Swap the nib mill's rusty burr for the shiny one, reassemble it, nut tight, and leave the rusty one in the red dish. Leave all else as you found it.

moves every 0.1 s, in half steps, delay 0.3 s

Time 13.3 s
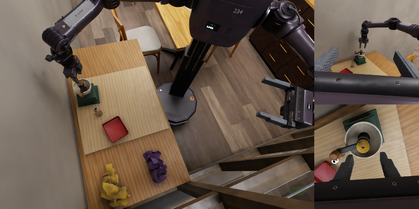C566 R410706369500600500497500600052e460614419 L588603301407507535535493594110e688621346

R503498502500566500500
R503498502500592500500
R503498502500600500500
R505496503500602500500
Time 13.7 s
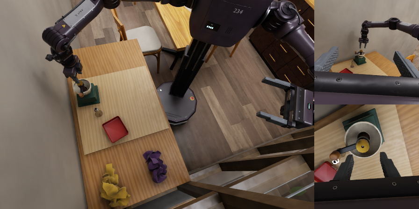C566 R410706369500600500505500600052e460614419 L588603301407507535535493594110e688621346

R505496503500604500500
R500508500500588500500
R493528493500560500500e512514457
R492540490500542500500
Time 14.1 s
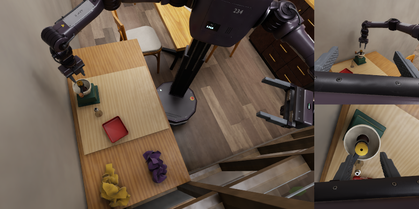C566 R410706369500600500571500571052e460616419 L588603301407507535535493594110e688621346

R494536491499536502500
R501534498499536502500
R503528502500536500500
R504518505500528500500
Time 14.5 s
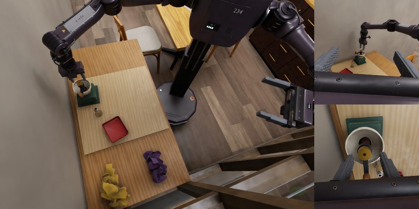C566 R408711368500600500596500527052e462619414 L588603301407507535535493594110e688622345

hold
R505500503
R505498503
R505498503500500500460
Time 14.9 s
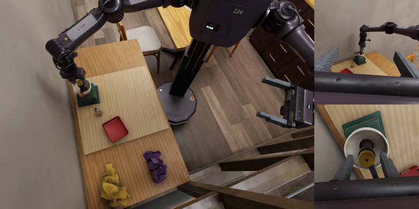C566 R408718367500600500600500501052e464623409 L588603301407507535535493594110e688622346

R505496503500500500460
R505496503500500500460
hold
R506498502500500500460
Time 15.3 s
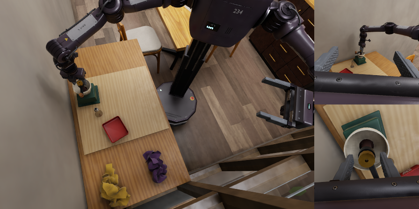C566 R407719367500600500600500500052e464624409 L588603301407507535535493594110e688622346

R506498502499500502469
hold
hold
hold
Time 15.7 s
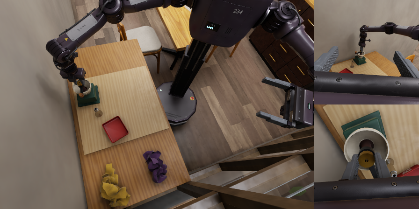C566 R408718367500600500600500500030e464624409 L588603301407507535535493594110e688622346

hold
hold
hold
R505496503500456500500
R505496503500414500500
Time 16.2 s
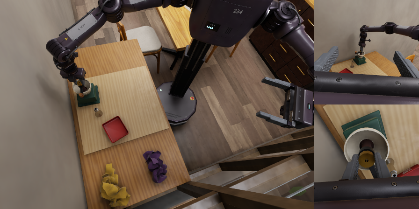C566 R408718367500600500600500500030e463623410 L588603301407507535535493594110e688622345

R506496502500400500500
R506496502500398500500
R506496502499398502500
R506496502499400502500
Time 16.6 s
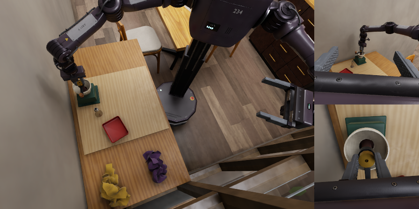C566 R407718367500600500592500540030e463623410 L588603301407507535535493594110e688622346

R506496502500400500500
R506496502500398500500
R506496502499398502500
R506496502499400502500e498484492
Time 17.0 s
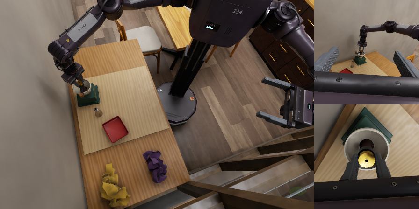C566 R407718367500600500538500593030e463621410 L588603301407507535535493594110e688622346

R505496503500400500500
R505496503500400500500e504500488
R505496503500400500500
R505496503500398500500e502504489
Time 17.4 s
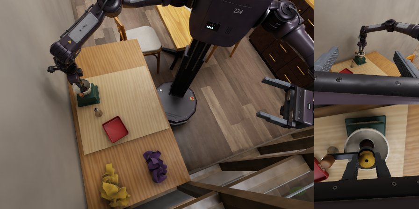C566 R407718367500600500463500593030e463618410 L588603301407507535535493594110e688621346

R505496503500398500500
R505496503500400500500e506506492
R505496503500400500500
R505496503500398500500e506506492
